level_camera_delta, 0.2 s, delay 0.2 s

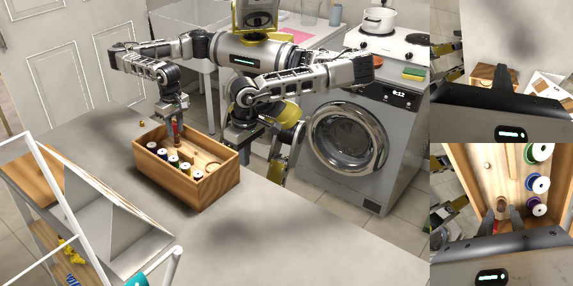R -168 723 1058, 0 100 0, -69 0 -72, 32. L 50 650 793, 0 100 0, -69 0 -72, 0. Base. Camera 852, -3 59 80, 100 5 0

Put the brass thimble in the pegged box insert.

R468475544500500500500 B500500500
